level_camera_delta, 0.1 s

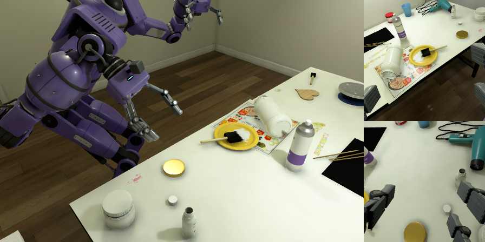R -47 385 543, 66 69 -30, -66 33 -68, 88. L 104 298 1157, 19 52 -84, -97 -2 -23, 128. Camera 1383, 0 57 82, 100 0 0

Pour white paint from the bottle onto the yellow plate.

R513529469490513505476 L500500500
